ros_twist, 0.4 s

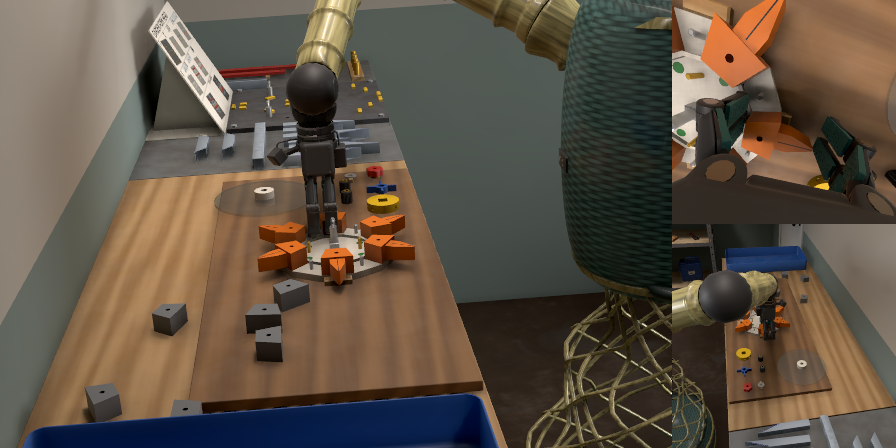R 615 -23 48, 0 0 -100, 4 -100 0, 91. Camera 558 1701 704, 2 -93 -36, -100 0 -6

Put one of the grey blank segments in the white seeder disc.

twist: {linear: {x: 0.001, y: 0.006, z: 0.088}, angular: {x: 0.00, y: 0.00, z: 0.00}}
gripper: {position: 0.091}
